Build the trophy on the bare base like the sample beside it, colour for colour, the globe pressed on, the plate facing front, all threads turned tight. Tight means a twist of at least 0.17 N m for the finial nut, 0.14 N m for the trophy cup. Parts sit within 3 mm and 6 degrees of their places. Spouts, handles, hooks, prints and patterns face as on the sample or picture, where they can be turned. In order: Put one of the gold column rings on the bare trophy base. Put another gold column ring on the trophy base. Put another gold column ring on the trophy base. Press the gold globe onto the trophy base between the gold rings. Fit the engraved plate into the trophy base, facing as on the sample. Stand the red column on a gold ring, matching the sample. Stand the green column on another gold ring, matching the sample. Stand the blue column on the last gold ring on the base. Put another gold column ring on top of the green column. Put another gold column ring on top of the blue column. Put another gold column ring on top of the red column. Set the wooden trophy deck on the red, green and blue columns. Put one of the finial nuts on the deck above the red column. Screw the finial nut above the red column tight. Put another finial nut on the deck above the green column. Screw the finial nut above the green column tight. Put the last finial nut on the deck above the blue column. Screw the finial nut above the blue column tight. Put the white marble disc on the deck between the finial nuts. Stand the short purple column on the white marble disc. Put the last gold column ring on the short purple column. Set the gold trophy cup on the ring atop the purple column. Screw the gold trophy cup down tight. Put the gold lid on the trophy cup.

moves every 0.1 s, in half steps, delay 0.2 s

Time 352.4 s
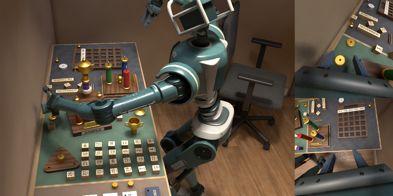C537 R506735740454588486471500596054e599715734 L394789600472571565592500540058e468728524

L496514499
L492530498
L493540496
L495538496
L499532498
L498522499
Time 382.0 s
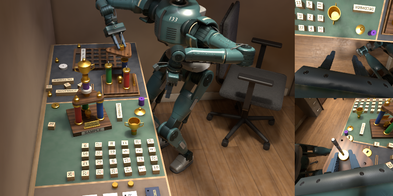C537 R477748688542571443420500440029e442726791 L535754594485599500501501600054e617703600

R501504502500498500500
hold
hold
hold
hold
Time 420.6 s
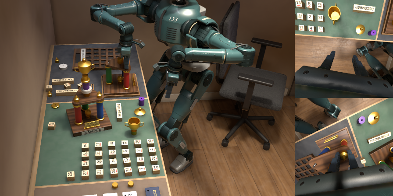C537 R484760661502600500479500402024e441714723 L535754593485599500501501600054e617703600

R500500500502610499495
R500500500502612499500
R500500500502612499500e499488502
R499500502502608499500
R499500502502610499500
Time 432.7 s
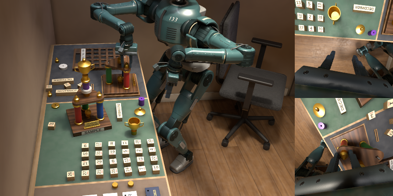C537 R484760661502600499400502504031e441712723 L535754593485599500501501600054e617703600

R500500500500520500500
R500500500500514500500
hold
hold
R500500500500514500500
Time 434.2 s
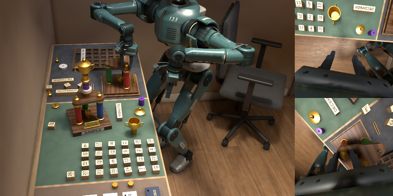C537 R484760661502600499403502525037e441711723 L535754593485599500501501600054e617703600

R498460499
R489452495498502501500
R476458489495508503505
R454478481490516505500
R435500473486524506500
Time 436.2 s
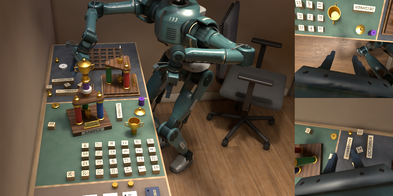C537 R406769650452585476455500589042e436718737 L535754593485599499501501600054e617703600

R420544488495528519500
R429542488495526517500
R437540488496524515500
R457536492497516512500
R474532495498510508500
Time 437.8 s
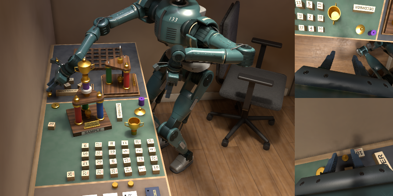C537 R378793646430571491487500599042e448733716 L535754593485599500501501600054e617703600

R500526500
R500514500
hold
hold
R500500500500500500460
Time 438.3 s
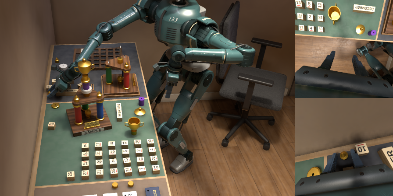C537 R378800646430571491487500599042e451737713 L535754593485599500501501600054e617703600

R500500500500500500460
R500500500500500500460
hold
hold
hold
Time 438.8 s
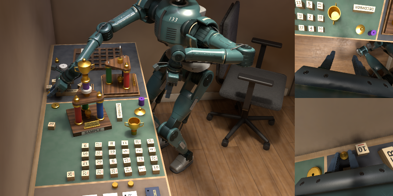C537 R378800646430571491487500599024e451737713 L535754593485599500501501600054e617703600

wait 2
R500478500
R502458501
R504446501500494500500
R510450503502488501500
R515462504502478501500
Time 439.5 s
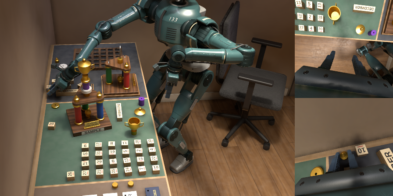C537 R379794646430571491487500599024e447733717 L535754593485599500501501600054e617703600

R524478505500470500500
R527484508500466500500
R529482506501464498500
R531482507501462498500
R531484507500462500500e482478557
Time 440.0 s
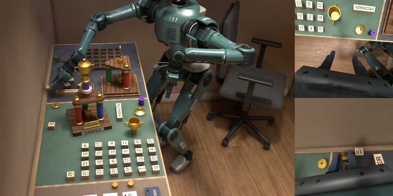C537 R385785647435571472460499592024e438728733 L535754593485599500501501600054e617703600

R531484507500462500500
R531482507501462498500
R533482507501462498500
R533482507500462500500
R535482508500462500500
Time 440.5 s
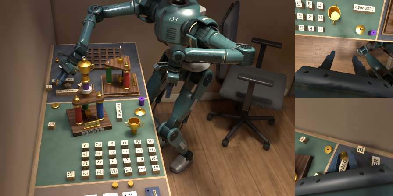C537 R393781649447571453433499575024e434723747 L535754593485599500501501600054e617703600

R535484510501462498500
R533484509501462498500
R533482507500462500500
R535482510500462500500
R537482510500460500500
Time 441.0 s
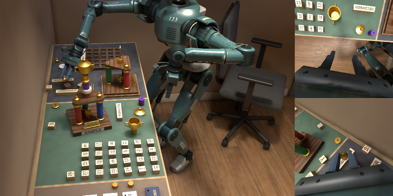C537 R402776651467571438412500547024e433719757 L535754593485599500501501600054e617703600

R535482510500462500500
R537482510500462500500
R536480512501460498500
R536482512502460499500
R536482512500460500500
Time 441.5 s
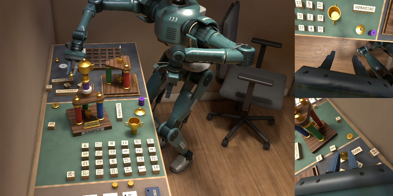C537 R412770654493571430401500510024e434718764 L535754593485599500501501600054e617703600

R536482512500462500500
R535482514500462500500
R535482514500462500500
R535482514500462500500
R535482514500460500500
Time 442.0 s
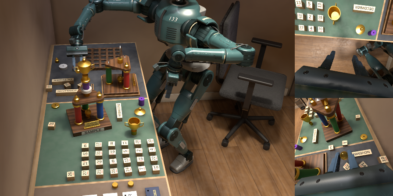C537 R421766657515571431402500479024e434720767 L535754593485599500501501600054e617703600

R535482514500460500500
R535482514501462498500
R533482516502462499500
R535482516502462501500
R535482516500462500500e498488485
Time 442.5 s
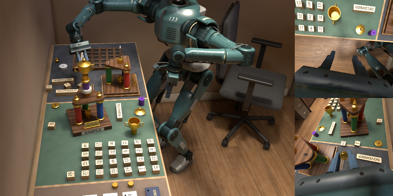C537 R431761662540571442418500443024e434721764 L535754593485599500501501600054e617703600

R532482518500462500500e499492483
R532480518500462500500e498492479
R532482518501462498500
R532482519501462498500
R532480519500462500500
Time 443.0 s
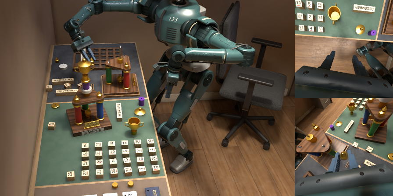C537 R439756666556571457440500420024e433719759 L535754593485599499501501600054e617704600

R530482519500464500500
R527484516500466500500
R523486513502472501500
R520490510502476501500
R514500508500482500500
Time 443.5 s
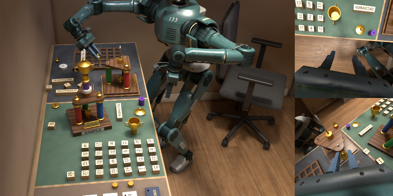C537 R448751671567571480471500404024e433718753 L535754593485599499501501600054e617703600

R509508507501490498500
R505510504501496498500
R502506501500498500500
hold
hold
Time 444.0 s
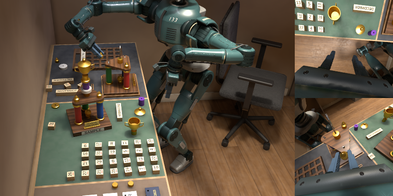C537 R450752673569571487481500402024e433718751 L535754593485599500501501600054e617703600

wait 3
R509502498
R520502497
R526504495
R528504496
R531504494
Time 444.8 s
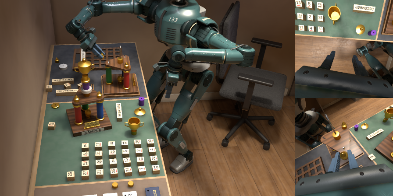C537 R453753672569571487481500402024e433719752 L535754593485599500501501600054e617704600

R528502496
R520502495
R513504498
R507506498
R502510499
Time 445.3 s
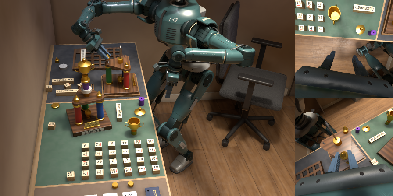C537 R460754671569571487481501402024e434720752 L535754593485599500501501600054e617704600

R500514500
R500516500
hold
hold
hold
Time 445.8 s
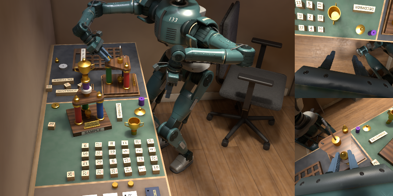C537 R460757671569571487481500402024e434721752 L535754593485599500501501600054e617704600

R500504500
R500508500500500500511
hold
R500502500
hold
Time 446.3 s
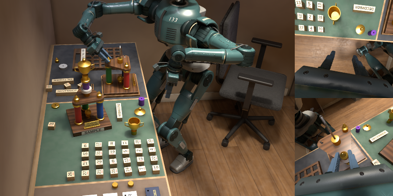C537 R460758671569571487481500402035e434721752 L535754593485599500501501600054e617704600

R500500500499500502500
R500500500502500513500
R498500499506500524500
R498502499506500531500
R498502501505500533500e500466494
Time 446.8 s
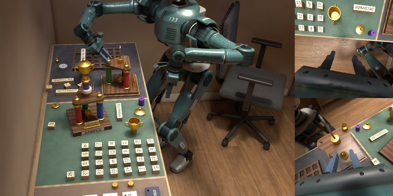C537 R460758671562577488481500402035e434719751 L535754593485599500501501600054e617703600

R498500501505500533500
R496502501505500533500
R496504501506500531500
R494502500506500531500
R496500501506500531500
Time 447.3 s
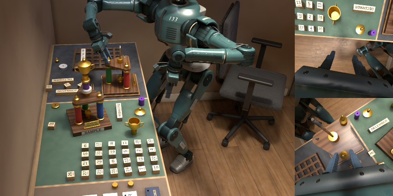C537 R459759671537593492480500402035e434711749 L535754593485599500501501600054e617703600

R498502501506500531500
R500502500506500531500
R500502500506500531500
R500502500505500526500
R500502500503494518500
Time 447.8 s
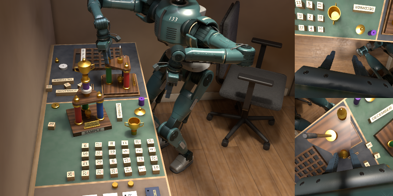C537 R459759671507600498480499402035e435705745 L535754593485599500501501600054e617703600

R500500500502462509500e502492492
R500500500501430504500
R500500500499412502500
R500500500500408500500
R500500500500410500500
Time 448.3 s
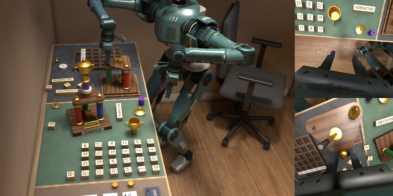C537 R459760671500600499523499403035e435704742 L535754593485599500501501600054e617703600

R500500500500410500500e500504500
R500500500500410500500
R500500500500416500500
R500500500500444500500
hold
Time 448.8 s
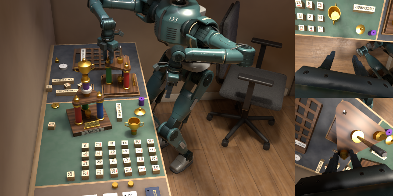C537 R459759671501600499587499450035e435705743 L535754593485599500501501600054e617703600

hold
R500500500502500501465
hold
hold
R499500502500502500500
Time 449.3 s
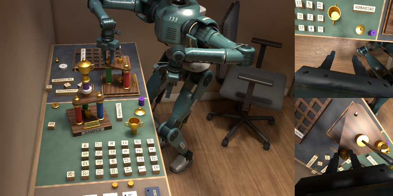C537 R459759671500600499591499459025e435706742 L535754593485599500501501600054e617703600

hold
hold
R499502502500520500506
R499504502500558500500
R499504502500586500500
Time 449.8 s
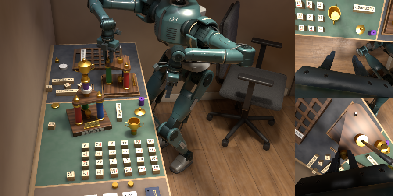C537 R459759671500600499589499454024e435706742 L535754593485599500501501600054e617703600

R499506502500596500500
R499506502501596498500
R500504500501598498500
R500504500500598500500
R500504500500596500500
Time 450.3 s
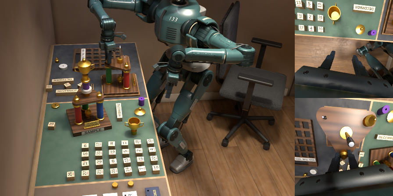C537 R459759671501600499526499403024e435705742 L535754594485599499501501600054e617703600

R500504500500596500500
R500504500498598499500
R500504500498596499500
R500504500500590500500
R500504500500558500500
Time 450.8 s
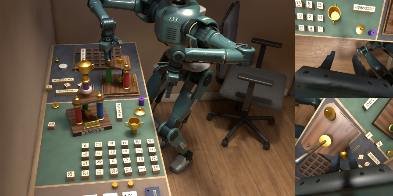C537 R459759671500600499442499419024e435704743 L535754594485599500501501600054e617703600

hold
hold
hold
R500504500500456500510
R500504500500412500507
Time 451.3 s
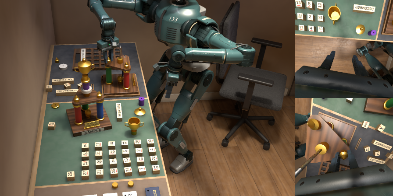C537 R459759671500600499425500433024e435704743 L535754593485599500501501600054e617703600

R500504500500392500500e500502500
R501500498500390500500
R501498498500390500500
R500498500500390500500
R500498500500390500500
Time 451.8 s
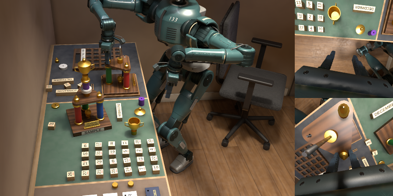C537 R459760671501600499514499401031e435706742 L535754593485599500501501600054e617703600

R500498500500390500500
R500500500500390500500
R500500500499404502489
R500500500499480502500e500496500
R500500500500560500500
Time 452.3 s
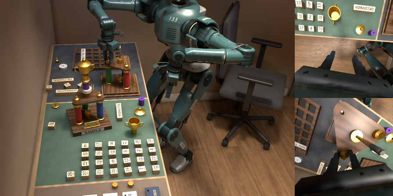C537 R459760671501600499586499450025e435708743 L535754593485599500501501600054e617703600

R500500500501602498500
R500500500501610498500e502488501
R500500500500610500495
R500500500500612500500
R500500500500610500500
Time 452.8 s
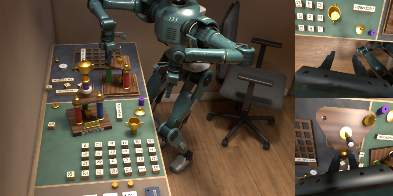C537 R459760671501600499522499402024e435706742 L535754594485599500501501600054e617703600

R500500500500608500500
R500500500500610500500
R500500500500596500510
R500500500500522500507e499496502
R498500499500440500500
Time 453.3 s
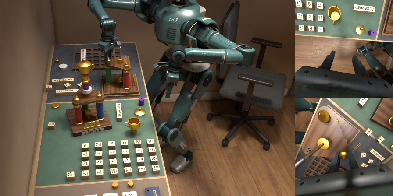C537 R459760671500600499432500427029e435705742 L535754593485599499501501600054e617703600

R500500500500398500500
R500500500500390500500
R500500500500390500500e499502502
R500500500500390500500
R500500500500390500500
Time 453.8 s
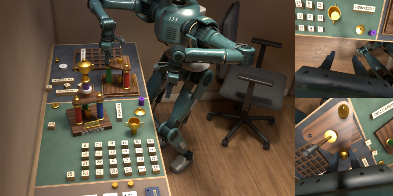C537 R459760671501600499504499400031e435706743 L535754594485599500501501600054e617703600

R500500500500390500500
R500500500499392502500
R500500500499404502489
R500500500500478500500
R500502500501562498500e502488499
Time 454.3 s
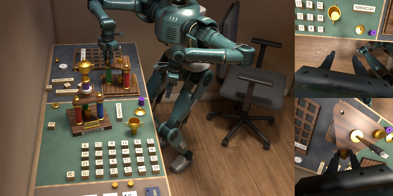C537 R459760671500600499585499447027e435708743 L535754593485599500501501600054e617703600

R500502500500602500500
R500502500500610500500
R500502500501612498500
R500502500501610498500
R500502500500612500500
